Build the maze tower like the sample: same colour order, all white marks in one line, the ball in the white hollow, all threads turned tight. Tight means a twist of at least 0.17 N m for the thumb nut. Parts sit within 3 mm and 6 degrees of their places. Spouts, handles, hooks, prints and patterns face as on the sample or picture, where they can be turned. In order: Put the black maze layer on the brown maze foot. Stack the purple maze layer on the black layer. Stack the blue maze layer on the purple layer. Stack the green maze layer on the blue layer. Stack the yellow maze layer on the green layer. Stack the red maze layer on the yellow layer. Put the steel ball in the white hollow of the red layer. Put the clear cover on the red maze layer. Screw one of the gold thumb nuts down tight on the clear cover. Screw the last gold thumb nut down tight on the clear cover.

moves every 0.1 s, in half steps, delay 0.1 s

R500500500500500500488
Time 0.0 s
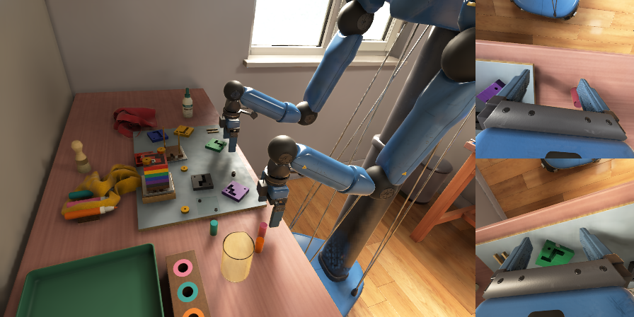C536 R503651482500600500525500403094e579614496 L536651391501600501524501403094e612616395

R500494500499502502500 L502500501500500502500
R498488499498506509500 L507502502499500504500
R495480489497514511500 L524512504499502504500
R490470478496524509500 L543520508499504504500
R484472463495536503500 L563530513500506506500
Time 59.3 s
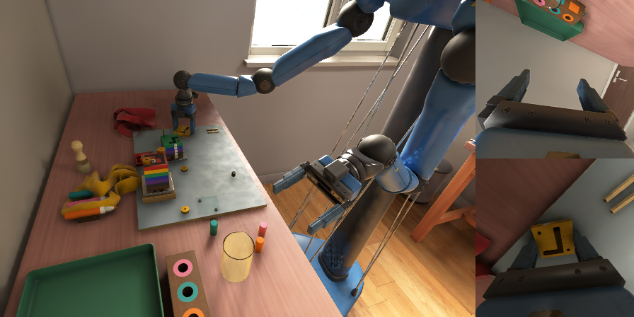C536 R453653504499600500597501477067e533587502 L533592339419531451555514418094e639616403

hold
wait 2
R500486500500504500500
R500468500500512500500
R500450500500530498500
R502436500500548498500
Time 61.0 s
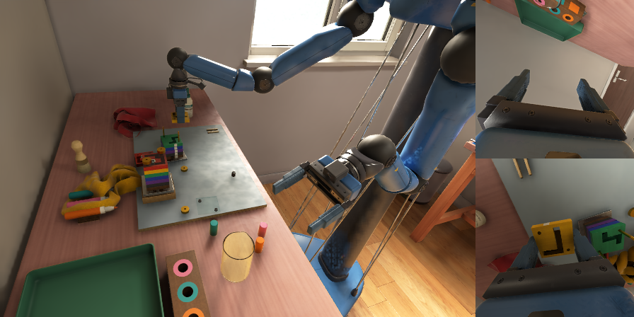C536 R452628490500600500521500402067e530584495 L533592339419531451555514418094e639616403

R496478460500558498500
R498480459500558500500
R498482459500558500500
R498480459500558500500
R498480459500558500500
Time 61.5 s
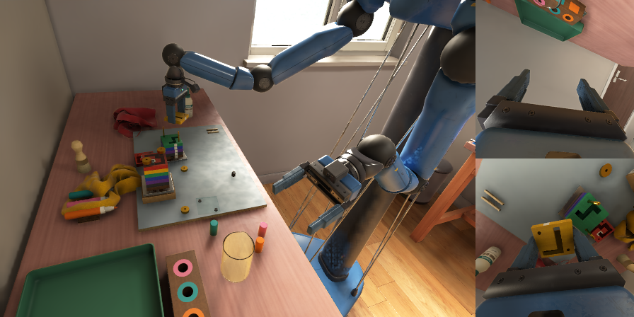C536 R451623478500600500466500406067e528580490 L533592339419531451555514418094e639616403

R497482457500558500500
R497484457500558500500
R496484458500558500500
R497492462500550500500
R497502464498538500500
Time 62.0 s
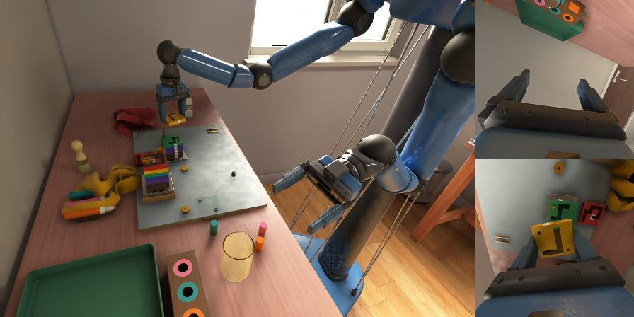C536 R450618466500600500421500439067e526575484 L533592339419531451555514418094e639616403

R499514471498526500500
R501520479500516500500
R499512490
hold
hold
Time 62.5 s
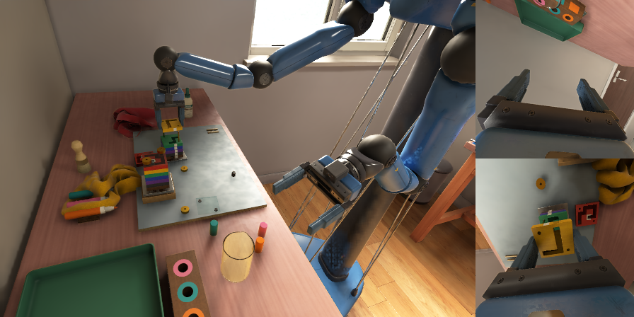C536 R449621459500600500409500458067e525573480 L533592339419531451555514418094e639616403

R500500502
hold
R500502500
R502504500
R502506500
R502510500502500500500
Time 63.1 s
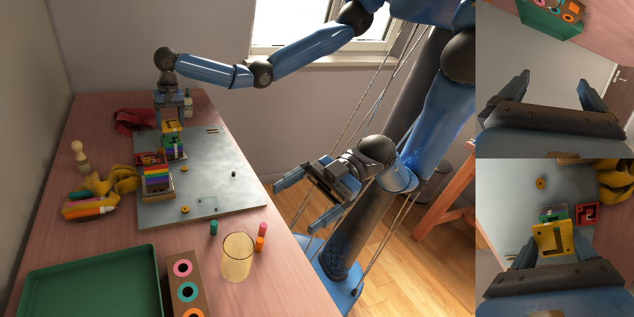C536 R449622459500600499409500458067e526574480 L533592339419531451555514418094e639616403

R500510500
R500508500
R500508500
R500508500
R500506500
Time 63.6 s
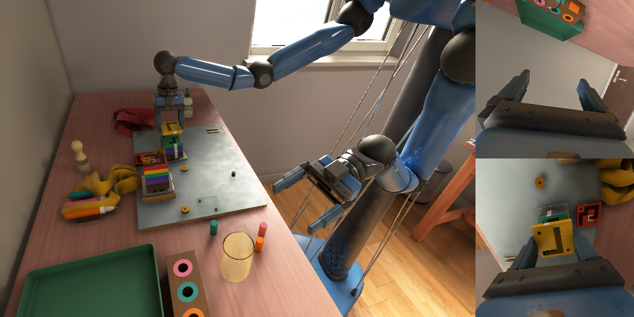C536 R449625459500600500409500458067e526574480 L533592339419531451555514418094e639616403

R502504500
hold
hold
hold
R500500500
R500502500
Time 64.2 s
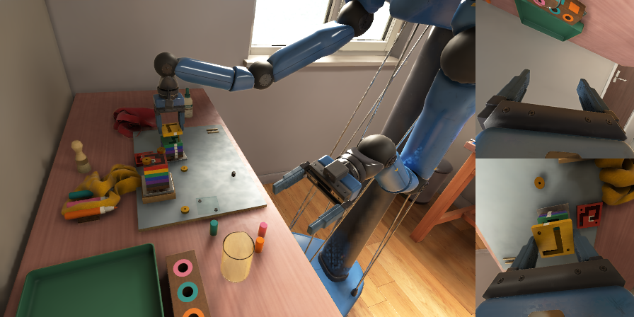C536 R449626459500600500409500458067e526574480 L533592339419531451555514418094e639616403

R500504500499502502500
R500508500
R500510502500500500500
R500508502
R500508500
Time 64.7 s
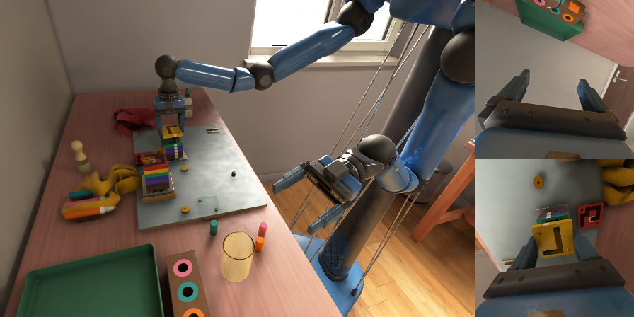C536 R449628459500600500409500459067e526575480 L533592339419531451555514418094e639616403

R500510500
R500510500
R500510500
R500510500
R500508500
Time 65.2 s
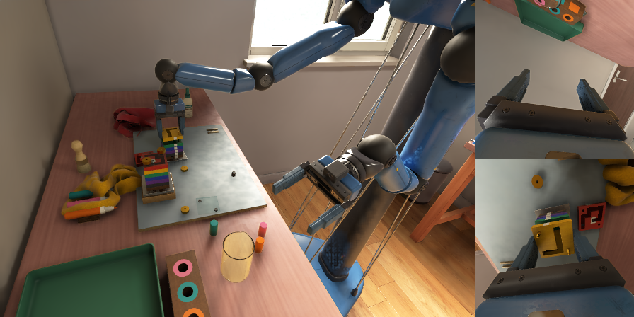C536 R449631459500600500409500459067e526575480 L533592339419531451555514418094e639616403

R500508500
R500510500
R500510500
R502508500
R502506500500500500512
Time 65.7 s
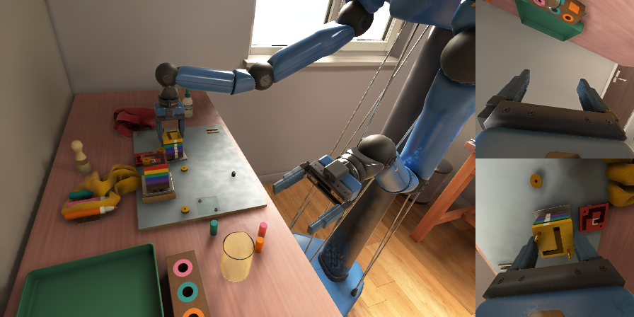C536 R449634459500600500409500459067e526575480 L533592339419531451555514418094e639616403

hold
R500500500
hold
hold
hold
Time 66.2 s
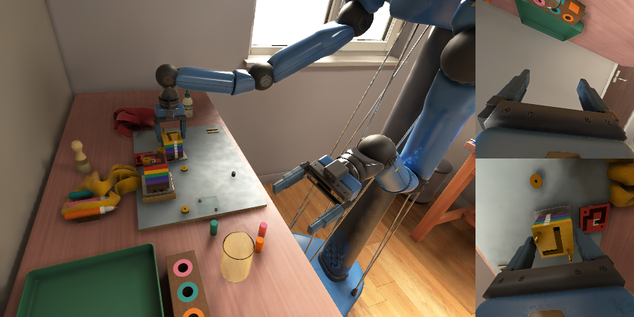C536 R449634459500600500409500459079e526575480 L533592339419531451555514418094e639616403

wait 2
R500490500
R500476500
R500458500
R500440502
R500424502
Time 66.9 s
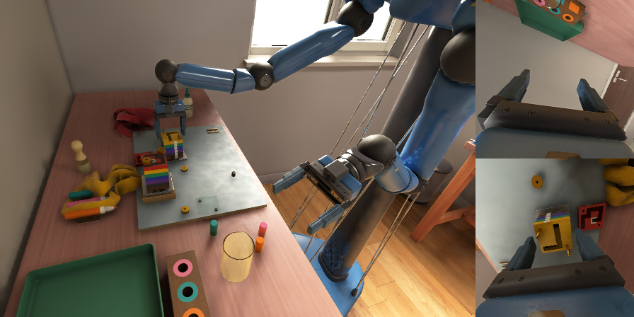C536 R449629459500600500409500459079e526575480 L533592339419531451555514418094e639616403

R502418500500500500503
R502422500
R500434500
R500452500
R502472500
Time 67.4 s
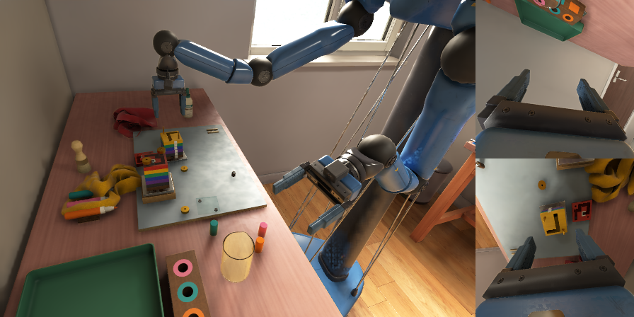C536 R449608459499600500409499459082e524571480 L533592339419531451555514418094e639616403

R500486500
hold
hold
B500501501
B503509506
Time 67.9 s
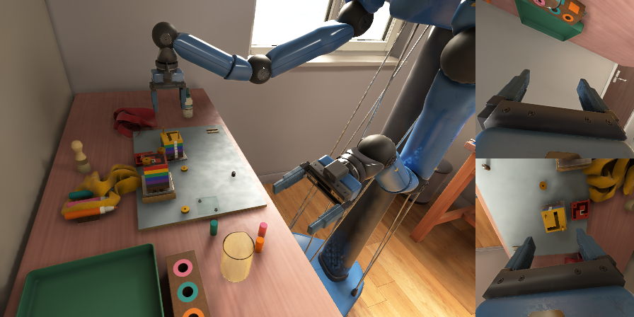C536 R449605459499600500409499459082e523569479 L533592339419531451555514418094e639616403

B508524515
B512537523
B514543526
B513539524
B509528518
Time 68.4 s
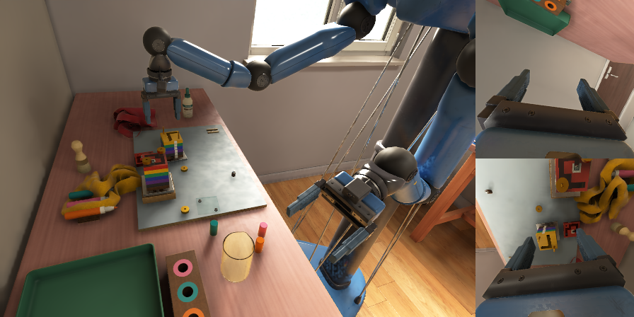C536 R448605434500600499412499453082e521569458 L539591319422531445560513421094e641616389

B503511508
hold
hold
hold
hold
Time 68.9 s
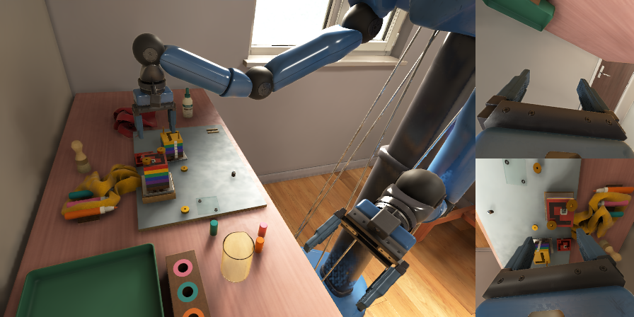C536 R449604420499600500413499450082e520569446 L544591308424531443563514423094e643616381

hold
hold
hold
hold
hold
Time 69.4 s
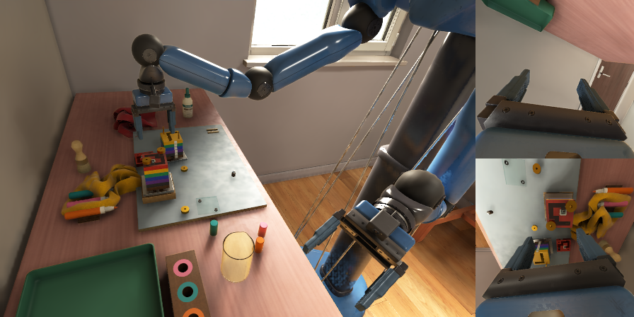C536 R448605417499600500413500450082e520569446 L543593305424532443563514424094e643616381

R497500511498506500500 L500494506 B500500500
R495504505500514500500 L499496496
R491506506500524498500 L499500490
R485508514498534499500
R482510527496544499500
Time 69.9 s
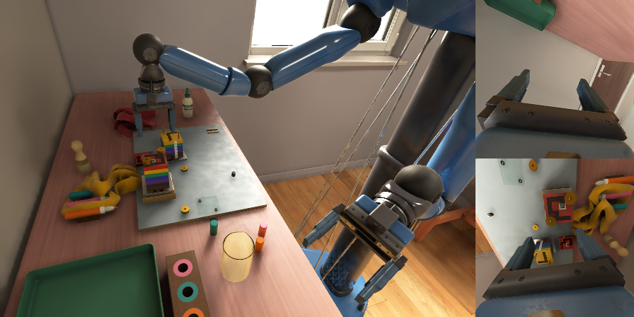C536 R447605421500600499408500460082e520569447 L543591307424531443563514423094e642616381

R478512536494552500500
R477512539494554500500
R476512535494554500500
R477512531496554499500
R476512527496554501500
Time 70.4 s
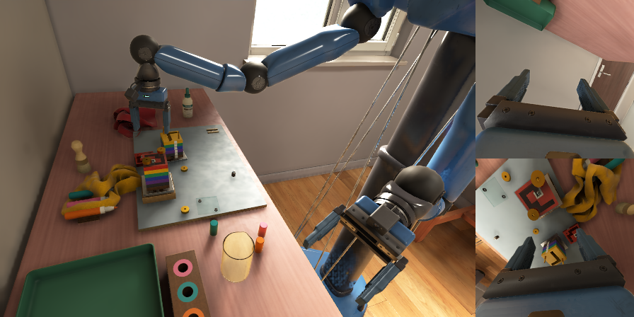C536 R441609430499600494400500507082e517568453 L543591307424531443563514423094e642616381

R476512529494554501500
R477512533494554501500
R476512535497554503500
R476512535497554503500
R474512535497554503500
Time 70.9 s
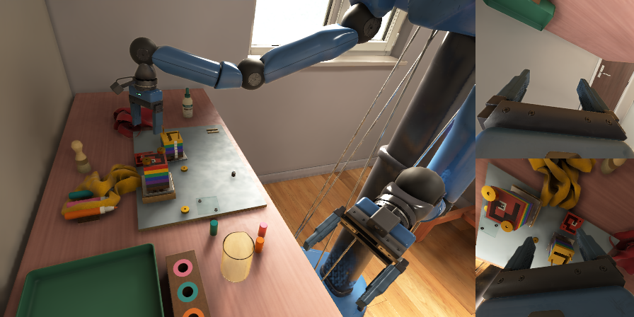C536 R435613438494599491418500557082e515567458 L543591306424531443563514423094e642616381

R473514534497554505500
R473522534497550505500
R476530535497544503500
R482528527499530502500
R488522517500516502500
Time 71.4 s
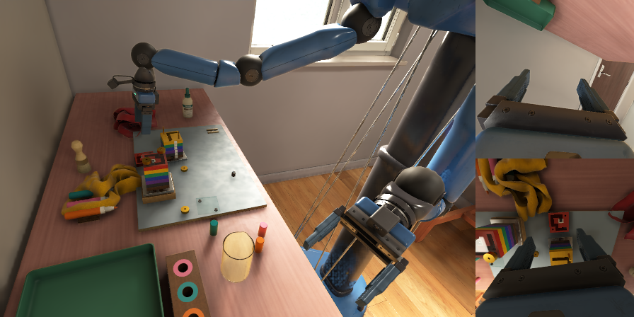C536 R427618448487599492454501589082e514566463 L543591306424531443563514423094e642616381

R494512508500508502500
hold
hold
hold
hold
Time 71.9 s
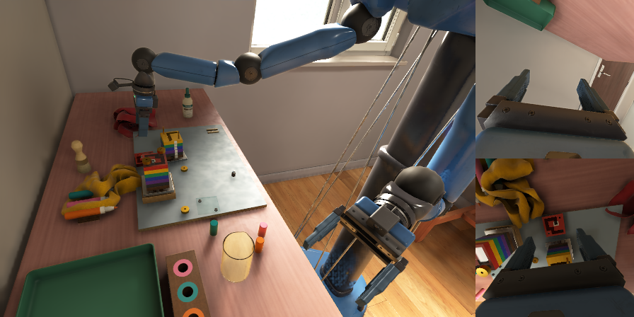C536 R426622450486599494462500592082e514565464 L543591307424531443563514423094e642616381

hold
R500508502e500510500 L500508500e500508500
R500522500e500524500 L500522500e500524500
R500538500e500536500 L500538500e502536501
R500548500e500540500 L500548500e505540503
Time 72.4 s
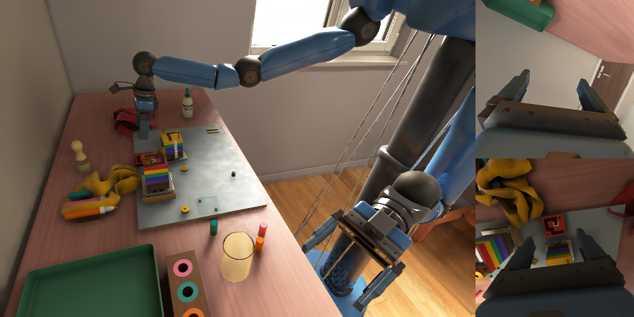C536 R426625450486599494462500592082e514567464 L543595307424531443563514423094e642618381

R500548500e500542500 L500548500e505540505
R500540500e500540500 L500540500e502540501
R500538500e500538500 L502538500e500538500
R500538500e500538500 L502536500e500540500
R500536500e500540500 L500536500e500540498
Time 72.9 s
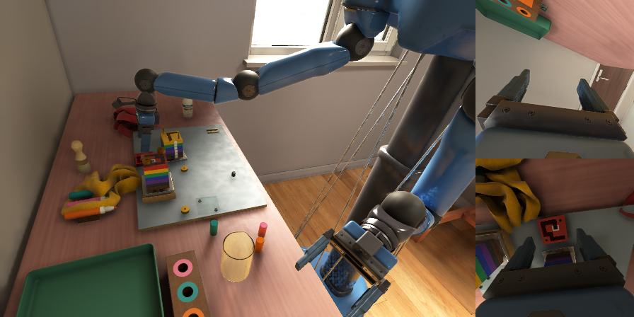C536 R426638450486599494462500592082e514579464 L543608306424531443563514423094e643629381

R500536500e500540500 L500536500e500540498
R500530500e500540500 L500530500e495540497
R500514500e500528500 L500514500e495530495
hold
hold
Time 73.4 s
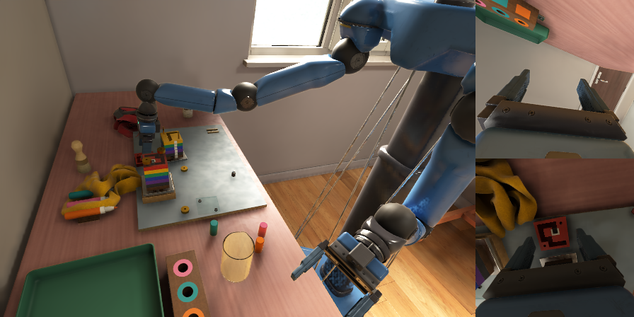C536 R426645450485599494462500592082e514589464 L543615306424531443563514423094e642640381

hold
hold
R501510498
R502520493
R502526493
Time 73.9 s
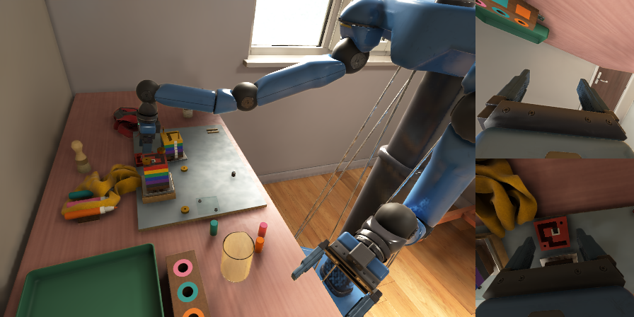C536 R426647450486599494462500592082e514589464 L543615307424531443563514423094e642640381

R501528496
R501524498
R500516498
R500508500
R500502500
